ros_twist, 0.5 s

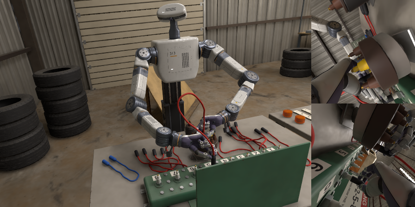R 729 -93 126, 91 35 -22, -35 94 2, 8, tips 12 37 124, 27 60 126, 6 60 127, -10 43 56, -22 42 51. L 603 -60 143, 80 -57 -18, 57 82 -3, 11, tips 9 -37 123, 23 -62 126, 5 -63 126, -10 -43 56, -22 -42 51. Base. Camera 1392 -435 674, -91 18 -37, 23 97 -9

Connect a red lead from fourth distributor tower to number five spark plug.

right_twist: {linear: {x: 0.013, y: 0.015, z: 0.022}, angular: {x: 0.00, y: -0.01, z: 0.00}}
right_gripper: {position: 0.000}
right_thumb: {thumb_x: -0.006, thumb_y: -0.048, thumb_z: 0.029}
right_index: {index_x: 0.005, index_y: 0.025, index_z: 0.011}
right_middle: {middle_x: 0.002, middle_y: 0.025, middle_z: 0.014}
right_ring: {ring_x: 0.000, ring_y: -0.004, ring_z: 0.008}
right_little: {little_x: 0.001, little_y: -0.003, little_z: 0.007}
left_twist: {linear: {x: 0.002, y: -0.009, z: 0.016}, angular: {x: 0.00, y: -0.02, z: 0.00}}
left_gripper: {position: 0.000}
left_thumb: {thumb_x: 0.000, thumb_y: 0.000, thumb_z: 0.000}
left_index: {index_x: 0.000, index_y: 0.000, index_z: 0.000}
left_middle: {middle_x: 0.000, middle_y: 0.000, middle_z: 0.000}
left_ring: {ring_x: 0.000, ring_y: 0.000, ring_z: 0.000}
left_little: {little_x: 0.000, little_y: 0.000, little_z: 0.000}
cmd_vel: {linear: {x: 0.000, y: 0.000}, angular: {z: 0.000}}
